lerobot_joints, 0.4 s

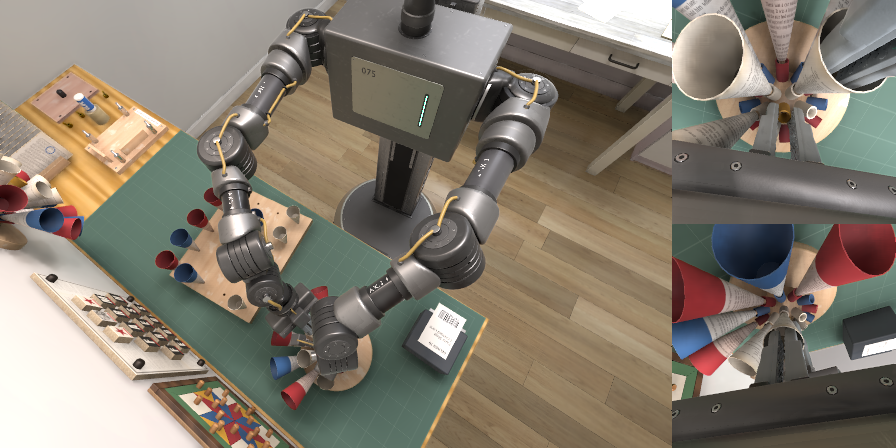R joints 88 1 -89 54 -61 9 69, 659 60 136, 13 49 -86, -97 26 0, 5. L joints 96 1 -126 46 -62 33 53, 675 126 82, 0 -10 -100, -100 -2 0, 14. Torso joints 714. Base. Camera 665 191 925, -32 -25 -91, -49 87 -7
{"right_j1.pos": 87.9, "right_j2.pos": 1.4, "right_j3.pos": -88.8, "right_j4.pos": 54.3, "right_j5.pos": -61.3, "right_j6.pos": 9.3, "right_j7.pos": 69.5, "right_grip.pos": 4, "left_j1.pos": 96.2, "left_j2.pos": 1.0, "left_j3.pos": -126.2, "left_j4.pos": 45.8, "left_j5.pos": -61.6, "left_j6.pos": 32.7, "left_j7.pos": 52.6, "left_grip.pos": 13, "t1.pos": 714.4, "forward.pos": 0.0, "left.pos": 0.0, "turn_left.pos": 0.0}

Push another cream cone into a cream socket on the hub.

{"right_j1.pos": 88.6, "right_j2.pos": 1.3, "right_j3.pos": -91.6, "right_j4.pos": 54.9, "right_j5.pos": -59.4, "right_j6.pos": 10.7, "right_j7.pos": 71.3, "right_grip.pos": 7, "left_j1.pos": 96.4, "left_j2.pos": 0.9, "left_j3.pos": -126.4, "left_j4.pos": 45.6, "left_j5.pos": -61.6, "left_j6.pos": 33.3, "left_j7.pos": 52.2, "left_grip.pos": 9, "t1.pos": 712.5, "forward.pos": 0.0, "left.pos": 0.0, "turn_left.pos": 0.0}
